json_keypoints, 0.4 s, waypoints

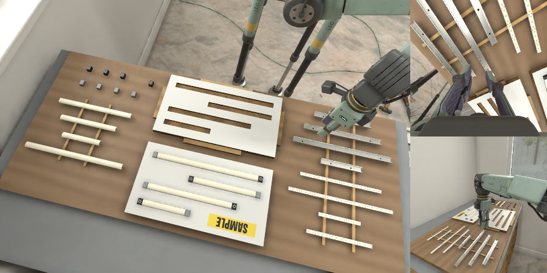R 571 156 118, -1 0 -100, 90 -44 0, 30. Base. Camera 947 -102 737, -36 -9 -93, -30 95 3
{"arm": {"points": [571.7, 156.8, 238.2, 548.6, 167.3, 118.4, 593.1, 145.5, 118.1]}, "base": [0.0, 0.0, 0.000]}

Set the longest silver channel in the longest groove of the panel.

{"arm": {"points": [585.0, 170.6, 204.2, 560.7, 170.0, 84.1, 610.3, 171.3, 84.3]}, "base": [-0.1, -0.1, 0.000]}
